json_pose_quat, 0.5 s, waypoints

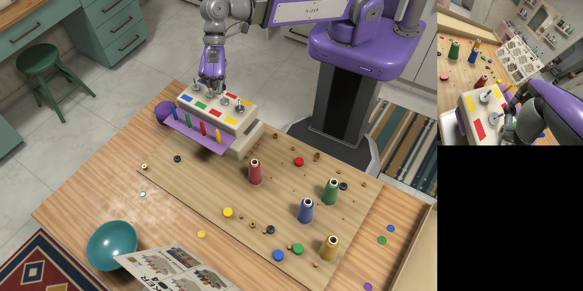R 554 -207 266, 1 0 -100, 90 44 1, 4, tips 17 30 104, 18 65 104, 7 33 70, -8 29 64, -17 31 57. Base. Camera 1132 288 1037, -42 -40 -81, -56 82 -11
{"arm": {"position": [0.554, -0.207, 0.266], "rotation": [0.004, 0.529, 0.849, 0.001], "gripper": 0.004, "thumb": [0.017, 0.030, 0.104], "index": [0.018, 0.065, 0.104], "middle": [0.007, 0.033, 0.070], "ring": [-0.008, 0.029, 0.064], "little": [-0.017, 0.031, 0.057]}, "base": [0.000, 0.000, 0.000]}

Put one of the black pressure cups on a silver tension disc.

{"arm": {"position": [0.553, -0.207, 0.256], "rotation": [0.001, 0.530, 0.848, -0.002], "gripper": 0.000, "thumb": [0.017, 0.034, 0.102], "index": [0.019, 0.060, 0.103], "ring": [-0.008, 0.029, 0.063], "little": [-0.017, 0.031, 0.058]}}
